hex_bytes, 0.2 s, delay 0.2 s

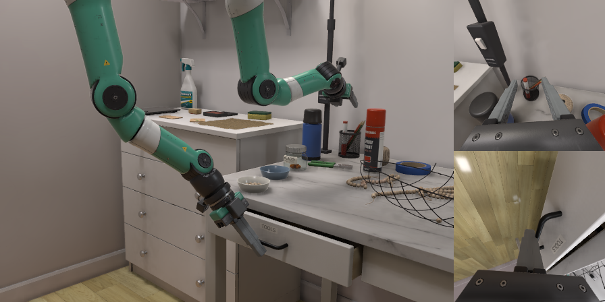R 77 435 993, 60 80 -8, 65 -42 64, 0. L 390 151 1520, 44 41 80, 88 0 -48, 52. Base. Camera 1030, 0 20 98, 100 0 0

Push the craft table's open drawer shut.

82389C84880D801808FFF800800800800800800596800800800
